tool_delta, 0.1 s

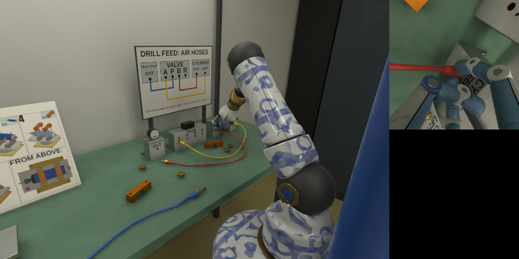R 119 376 971, -33 86 39, -55 -51 67, 19, tips 0 28 101, 10 3 143, -13 4 143. Base. Camera 1277, 0 36 93, 100 1 0

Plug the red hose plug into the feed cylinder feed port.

R500497498500500500498t500500501i503503498m497503497 B500500500
